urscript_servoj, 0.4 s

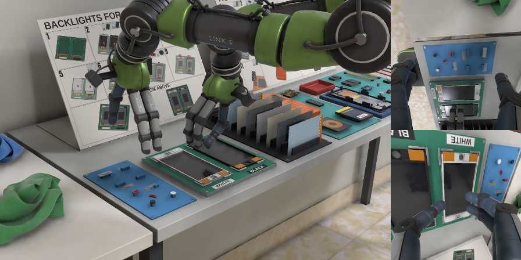R joints -45 16 62 -16 -85 -47, 430 137 863, 5 40 -91, -13 91 40, 32, tips 0 -25 146, 12 23 147, -12 24 147. L joints 21 -12 105 22 -59 145, 431 319 933, -1 0 -100, 99 -15 -1, 126, tips 0 75 145, 12 -74 147, -12 -74 147. Torso joints 812. Base. Camera -379 924 1366, 67 -63 -39, -68 -73 3
servoj([-0.7897, 0.2764, 1.0870, -0.2848, -1.4795, -0.8234]) # right
rq_move(191) # right
set_thumb([0.000, -0.025, 0.146]) # right
set_index([0.012, 0.023, 0.147]) # right
set_middle([-0.012, 0.024, 0.147]) # right
servoj([0.3681, -0.2153, 1.8342, 0.3795, -1.0265, 2.5252]) # left
rq_move(0) # left
set_thumb([0.000, 0.075, 0.145]) # left
set_index([0.012, -0.074, 0.147]) # left
set_middle([-0.012, -0.074, 0.147]) # left
set_torso([0.812])
set_base([0.000, 0.000, 0.0000])

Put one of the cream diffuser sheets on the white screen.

servoj([-0.7848, 0.1975, 1.3473, -0.4050, -1.5586, -1.1957]) # right
rq_move(230) # right
set_thumb([0.000, -0.014, 0.146]) # right
set_index([0.012, 0.014, 0.147]) # right
set_middle([-0.012, 0.014, 0.147]) # right
